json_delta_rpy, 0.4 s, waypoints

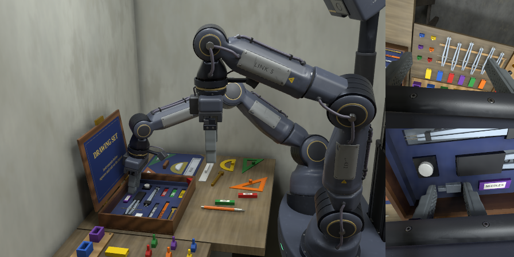R 657 -111 26, 18 -4 -98, 15 99 -1, 39. L 375 322 345, 0 0 -100, 0 100 0, 110. Base. Camera 341 1212 695, 8 -94 -33, -100 -8 -3

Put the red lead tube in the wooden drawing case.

{"right": {"position": {"x": -17.3, "y": 0.3, "z": 41.1}, "rotation": {"roll": 0.4, "pitch": 0.3, "yaw": 0.5}}, "left": {"position": {"x": -0.1, "y": 0.0, "z": 0.0}, "rotation": {"roll": 0.0, "pitch": -0.1, "yaw": 0.0}}, "base": {"forward": -0.1, "left": 0.1, "turn_left": 0.0}}
